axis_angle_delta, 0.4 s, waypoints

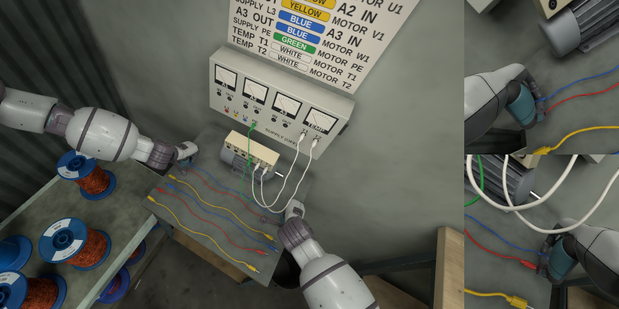R 697 -231 3, 0 0 -100, 100 -3 0, 0, tips 24 44 132, 27 70 135, 9 55 79. L 702 228 2, 0 0 -100, -100 0 0, 0, tips 24 -44 133, 27 -70 134, 9 -55 79. Base. Camera 336 -116 879, 49 20 -85, 49 -87 8

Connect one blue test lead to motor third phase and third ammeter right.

right position: -1.2 0.5 6.9; rotation: -0.29 0.15 0.94 25.9; gripper: 0.0; thumb: 0.1 0.5 -0.2; index: 0.1 -0.5 -0.2; middle: 0.0 0.0 0.0
left position: -1.8 -3.7 7.0; rotation: -0.25 -0.34 -0.91 25.0; gripper: 0.0; thumb: 0.1 -0.4 -0.2; index: 0.1 0.4 -0.1; middle: 0.0 0.0 0.0
base: 0.0 0.0 0.0
